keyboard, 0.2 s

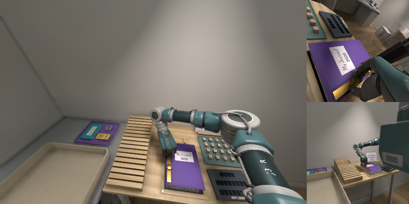R 85 540 325, 0 100 0, 43 0 -90, 20, tips 16 28 124, 24 64 126, 6 63 125, -10 40 66, -21 39 60. Base. Camera 613, 0 55 84, 100 0 0

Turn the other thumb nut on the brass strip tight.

> e18 x18 thumb 1 17 -6 index -2 -10 -3 middle 0 -8 -4 ring 0 0 -3 little 1 0 -3
